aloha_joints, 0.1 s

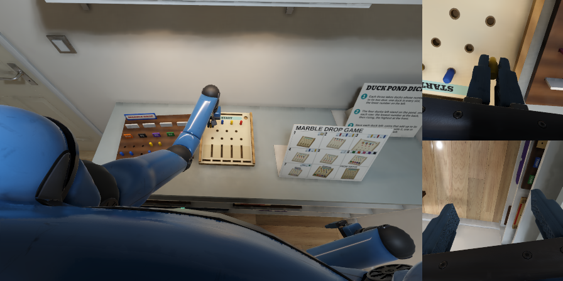R joints 55 -12 123 0 -112 0, 235 -438 127, 0 0 -100, 82 58 0, 94. L joints -4 29 69 0 -99 19, 606 184 117, -1 0 -100, -27 96 1, 12. Torso joints 767. Base. Camera 94 20 876, 48 15 -87, 30 -95 0
[-0.062, 0.510, 1.201, -0.002, -1.720, 0.336, 0.13, 0.963, -0.205, 2.152, 0.002, -1.948, -0.007, 1.00, 0.767, 0.000, 0.000, 0.000]

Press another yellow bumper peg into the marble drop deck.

[-0.112, 0.568, 1.084, 0.002, -1.656, 0.386, 0.00, 0.963, -0.206, 2.154, 0.002, -1.949, -0.007, 1.00, 0.767, 0.000, 0.000, 0.000]
